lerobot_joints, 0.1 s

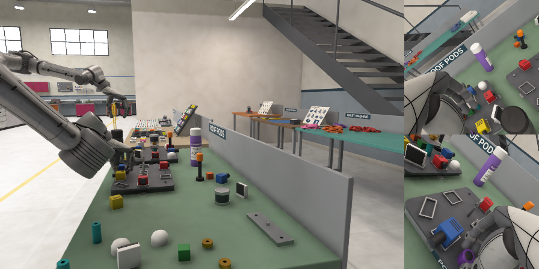R joints 44 10 -77 100 6 -95 90, 526 106 49, 2 0 -100, 100 -1 2, 20, tips 15 30 134, 29 65 135, 9 68 135, -11 47 60. L joints 47 91 -57 123 68 -44 35, 592 391 259, -1 0 -100, -94 34 1, 45, tips 14 -20 134, 25 -81 136, 7 -81 135, -11 -44 71. Torso joints 764. Base. Camera 260 -934 349, 53 84 -15, 85 -53 -1
{"right_j1.pos": 43.8, "right_j2.pos": 10.2, "right_j3.pos": -76.7, "right_j4.pos": 100.2, "right_j5.pos": 5.7, "right_j6.pos": -94.9, "right_j7.pos": 89.8, "right_grip.pos": 20, "right_thumb_x.pos": 15.1, "right_thumb_y.pos": 29.8, "right_thumb_z.pos": 134.2, "right_index_x.pos": 28.7, "right_index_y.pos": 65.4, "right_index_z.pos": 135.2, "right_middle_x.pos": 8.5, "right_middle_y.pos": 67.5, "right_middle_z.pos": 134.9, "right_ring_x.pos": -10.7, "right_ring_y.pos": 46.9, "right_ring_z.pos": 60.2, "left_j1.pos": 47.0, "left_j2.pos": 90.7, "left_j3.pos": -56.7, "left_j4.pos": 122.8, "left_j5.pos": 67.6, "left_j6.pos": -44.4, "left_j7.pos": 35.0, "left_grip.pos": 43, "left_thumb_x.pos": 13.5, "left_thumb_y.pos": -19.9, "left_thumb_z.pos": 134.2, "left_index_x.pos": 25.5, "left_index_y.pos": -81.0, "left_index_z.pos": 135.9, "left_middle_x.pos": 6.6, "left_middle_y.pos": -80.8, "left_middle_z.pos": 135.4, "left_ring_x.pos": -11.1, "left_ring_y.pos": -43.6, "left_ring_z.pos": 71.0, "t1.pos": 763.5, "forward.pos": 0.0, "left.pos": 0.0, "turn_left.pos": 0.0}

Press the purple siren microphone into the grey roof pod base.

{"right_j1.pos": 44.1, "right_j2.pos": 10.3, "right_j3.pos": -76.0, "right_j4.pos": 101.2, "right_j5.pos": 6.1, "right_j6.pos": -96.0, "right_j7.pos": 89.3, "right_grip.pos": 30, "right_thumb_x.pos": 14.2, "right_thumb_y.pos": 24.8, "right_thumb_z.pos": 133.7, "right_index_x.pos": 27.2, "right_index_y.pos": 73.5, "right_index_z.pos": 135.2, "right_middle_x.pos": 8.1, "right_middle_y.pos": 74.4, "right_middle_z.pos": 134.9, "right_ring_x.pos": -10.6, "right_ring_y.pos": 44.8, "right_ring_z.pos": 65.4, "left_j1.pos": 47.0, "left_j2.pos": 90.7, "left_j3.pos": -56.7, "left_j4.pos": 122.8, "left_j5.pos": 67.6, "left_j6.pos": -44.3, "left_j7.pos": 35.0, "left_grip.pos": 43, "left_thumb_x.pos": 13.8, "left_thumb_y.pos": -19.5, "left_thumb_z.pos": 134.5, "left_index_x.pos": 25.4, "left_index_y.pos": -81.0, "left_index_z.pos": 135.9, "left_middle_x.pos": 6.6, "left_middle_y.pos": -80.9, "left_middle_z.pos": 135.4, "left_ring_x.pos": -11.1, "left_ring_y.pos": -43.6, "left_ring_z.pos": 71.1, "t1.pos": 763.5, "forward.pos": 0.1, "left.pos": 0.1, "turn_left.pos": 0.0}
